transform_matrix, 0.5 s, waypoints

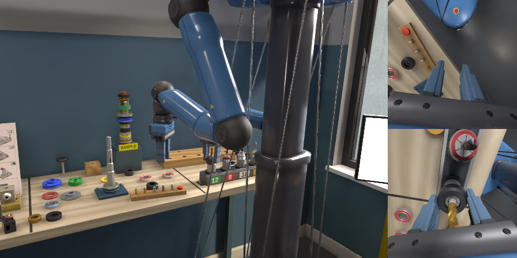R 296 -84 109, 0 0 -100, -98 -20 0, 49. L 205 224 203, 0 1 -100, -59 81 0, 30. Base. Camera -647 768 548, 76 -61 -24, -62 -79 2
right matrix: 0.202 -0.979 -0.002 0.296 -0.979 -0.202 0.000 -0.084 0.000 0.002 -1.000 0.109; gripper: 0.049
left matrix: -0.807 -0.591 0.001 0.205 -0.591 0.807 0.007 0.224 -0.005 0.005 -1.000 0.203; gripper: 0.030
base: 0.000 0.000 0.000

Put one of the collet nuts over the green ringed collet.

right matrix: -0.764 -0.646 -0.006 0.295 -0.646 0.764 -0.003 -0.085 0.007 0.002 -1.000 0.107; gripper: 0.039
left matrix: -0.807 -0.591 0.001 0.205 -0.591 0.807 0.007 0.223 -0.005 0.005 -1.000 0.203
